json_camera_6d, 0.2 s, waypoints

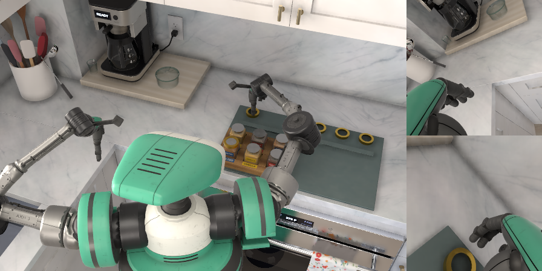R 200 -119 1833, 1 71 70, 6 -70 71, 61, tips 15 9 124, 24 85 125, 6 85 125, -10 40 66, -21 40 59. L -331 27 1457, 2 71 70, 11 70 -71, 96, tips 15 12 123, 21 -106 124, 4 -106 125, -13 -107 122, -28 -104 102. Base. Camera 1258, -2 -71 -70
{"right": {"position": [0.200, -0.119, 1.833], "rotation": [-0.998, -0.038, 0.050, 0.062, -0.701, 0.711], "gripper": 0.061, "thumb": [0.015, 0.009, 0.124], "index": [0.024, 0.085, 0.125], "middle": [0.006, 0.085, 0.125], "ring": [-0.010, 0.040, 0.066], "little": [-0.021, 0.040, 0.059]}, "left": {"position": [-0.331, 0.027, 1.457], "rotation": [0.994, -0.090, 0.066, 0.110, 0.696, -0.710], "gripper": 0.096, "thumb": [0.015, 0.012, 0.123], "index": [0.021, -0.106, 0.124], "middle": [0.004, -0.106, 0.125], "ring": [-0.013, -0.107, 0.122], "little": [-0.028, -0.104, 0.102]}, "base": [0.000, 0.000, 0.000]}

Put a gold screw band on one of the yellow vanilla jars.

{"right": {"position": [0.203, -0.101, 1.855], "rotation": [-0.998, -0.038, 0.051, 0.063, -0.700, 0.711], "gripper": 0.055, "thumb": [0.015, 0.013, 0.124], "index": [0.024, 0.080, 0.125], "middle": [0.006, 0.081, 0.125], "ring": [-0.010, 0.041, 0.065], "little": [-0.022, 0.040, 0.059]}, "left": {"position": [-0.331, 0.027, 1.457], "rotation": [0.994, -0.090, 0.066, 0.110, 0.696, -0.710], "gripper": 0.096, "thumb": [0.015, 0.012, 0.123], "index": [0.021, -0.106, 0.124], "middle": [0.004, -0.106, 0.125], "ring": [-0.013, -0.107, 0.122], "little": [-0.028, -0.104, 0.102]}, "base": [0.000, 0.000, 0.000]}
